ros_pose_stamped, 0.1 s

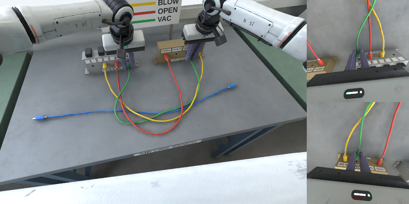R 634 -231 57, 24 3 -97, -9 100 1, 15. L 611 39 57, 25 2 -97, -9 100 0, 15. Base. Head -7 57. Camera 139 -8 500, 54 -6 -84, -12 -99 0
right_pose: {position: {x: 0.6339, y: -0.2308, z: 0.0565}, orientation: {x: -0.047, y: 0.991, z: 0.008, w: 0.123}}
right_gripper: {position: 0.0146}
left_pose: {position: {x: 0.6106, y: 0.0385, z: 0.0572}, orientation: {x: -0.043, y: 0.991, z: 0.006, w: 0.125}}
left_gripper: {position: 0.0146}
base: {forward: 0.0000, left: 0.0000, turn_left: 0.000}
head: {pan: -0.120, tilt: 1.000}

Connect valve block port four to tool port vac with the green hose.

right_pose: {position: {x: 0.6465, y: -0.2301, z: 0.0572}, orientation: {x: -0.047, y: 0.991, z: 0.007, w: 0.127}}
right_gripper: {position: 0.0004}
left_pose: {position: {x: 0.6219, y: 0.0389, z: 0.0572}, orientation: {x: -0.043, y: 0.991, z: 0.006, w: 0.126}}
left_gripper: {position: 0.0004}
base: {forward: -0.0001, left: 0.0000, turn_left: 0.000}
head: {pan: -0.119, tilt: 0.998}
